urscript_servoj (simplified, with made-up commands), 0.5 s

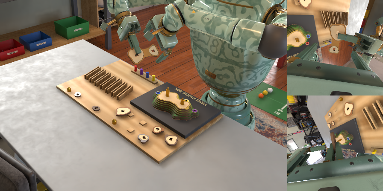R joints 77 55 -57 119 -98 72 45, 481 -107 213, 11 75 -65, -10 -64 -76, 5. L joints 116 28 -92 106 134 -62 81, 455 -48 255, -9 -64 -77, -12 -76 64, 110. Torso joints 220. Base. Camera 1154 757 755, -53 -64 -56, -78 62 3
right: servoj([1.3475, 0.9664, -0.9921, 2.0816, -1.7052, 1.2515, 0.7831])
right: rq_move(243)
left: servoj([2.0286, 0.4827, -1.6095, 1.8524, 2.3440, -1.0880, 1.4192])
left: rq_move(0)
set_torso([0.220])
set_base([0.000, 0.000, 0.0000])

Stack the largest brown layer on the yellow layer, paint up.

right: servoj([1.3477, 0.9649, -0.9929, 2.0807, -1.7063, 1.2514, 0.7839])
right: rq_move(254)
left: servoj([1.9711, 0.3815, -1.6736, 1.8234, 2.2122, -0.9621, 1.4374])
left: rq_move(138)
set_base([0.000, 0.000, 0.0001])
